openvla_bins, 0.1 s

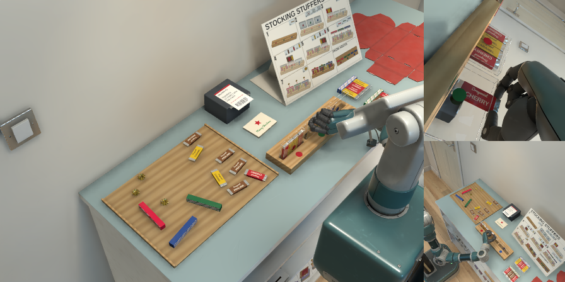R 321 -80 1516, -72 -39 58, -69 51 -51, 10, tips 17 29 107, 18 63 108, 7 45 65, -10 42 57, -21 41 52. Base. Camera 1149, -2 -69 -73

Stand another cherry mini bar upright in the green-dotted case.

128 128 128 128 128 128 18 129 127 129 127 130 129 128 128 128 128 128 128 128 128 128 128 128 128
